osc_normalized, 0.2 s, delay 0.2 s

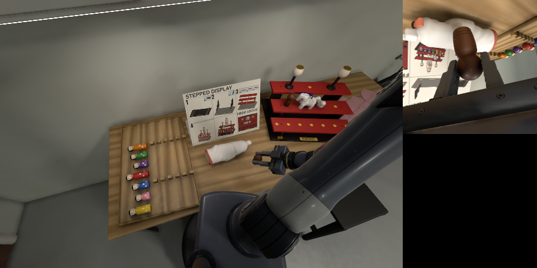R 339 -57 157, 29 71 -64, -94 33 -6, 34. Base. Head 6 57. Camera 10 160 825, 54 6 -84, 10 -99 0

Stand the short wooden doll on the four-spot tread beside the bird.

[0.163, -0.155, 0.137, -0.027, -0.071, -0.203, 0.99, 0.000, 0.000, 0.000, 0.000, 0.000]
